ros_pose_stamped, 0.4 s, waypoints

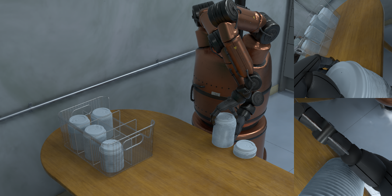R 346 233 631, 100 -1 -8, -8 -5 -100, 55, tips 103 1 27, 20 68 88, 4 71 94, -11 66 89. L 357 238 703, -1 0 -100, -76 65 1, 81, tips 12 16 100, 18 -91 103, 3 -85 105, -11 -83 102. Camera 1686 1253 1615, -59 -67 -44, -74 67 -2
right_pose: {position: {x: 0.3464, y: 0.2331, z: 0.6305}, orientation: {x: -0.530, y: 0.508, z: -0.493, w: 0.468}}
right_gripper: {position: 0.0551}
right_thumb: {thumb_x: 0.1027, thumb_y: 0.0014, thumb_z: 0.0267}
right_index: {index_x: 0.0196, index_y: 0.0676, index_z: 0.0884}
right_middle: {middle_x: 0.0040, middle_y: 0.0705, middle_z: 0.0935}
right_ring: {ring_x: -0.0114, ring_y: 0.0660, ring_z: 0.0891}
left_pose: {position: {x: 0.3573, y: 0.2382, z: 0.7035}, orientation: {x: 0.420, y: -0.908, z: -0.001, w: 0.003}}
left_gripper: {position: 0.0806}
left_thumb: {thumb_x: 0.0124, thumb_y: 0.0163, thumb_z: 0.0997}
left_index: {index_x: 0.0178, index_y: -0.0905, index_z: 0.1035}
left_middle: {middle_x: 0.0029, middle_y: -0.0853, middle_z: 0.1051}
left_ring: {ring_x: -0.0106, ring_y: -0.0833, ring_z: 0.1017}

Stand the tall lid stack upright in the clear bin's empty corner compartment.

right_pose: {position: {x: 0.3465, y: 0.2328, z: 0.6390}, orientation: {x: -0.530, y: 0.508, z: -0.493, w: 0.467}}
right_gripper: {position: 0.0550}
right_thumb: {thumb_x: 0.1029, thumb_y: 0.0009, thumb_z: 0.0259}
right_index: {index_x: 0.0196, index_y: 0.0674, index_z: 0.0884}
right_middle: {middle_x: 0.0040, middle_y: 0.0704, middle_z: 0.0935}
right_ring: {ring_x: -0.0113, ring_y: 0.0663, ring_z: 0.0889}
left_pose: {position: {x: 0.3578, y: 0.2385, z: 0.7097}, orientation: {x: 0.421, y: -0.907, z: -0.003, w: 0.002}}
left_gripper: {position: 0.0765}
left_thumb: {thumb_x: 0.0127, thumb_y: 0.0128, thumb_z: 0.1014}
left_index: {index_x: 0.0178, index_y: -0.0891, index_z: 0.1040}
left_middle: {middle_x: 0.0031, middle_y: -0.0824, middle_z: 0.1053}
left_ring: {ring_x: -0.0105, ring_y: -0.0818, ring_z: 0.1019}
